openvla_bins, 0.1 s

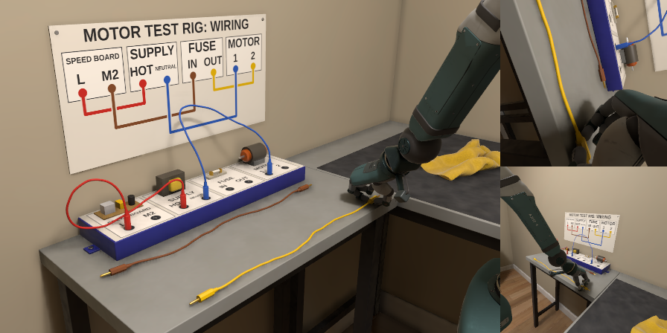R 278 81 1089, 29 66 69, -82 -21 54, 4, tips 17 31 106, 19 56 107, 6 43 74. Base. Camera 459, 0 -94 -35

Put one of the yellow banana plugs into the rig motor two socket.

128 128 128 128 128 128 5 128 132 127 128 128 127 128 128 127 128 128 128
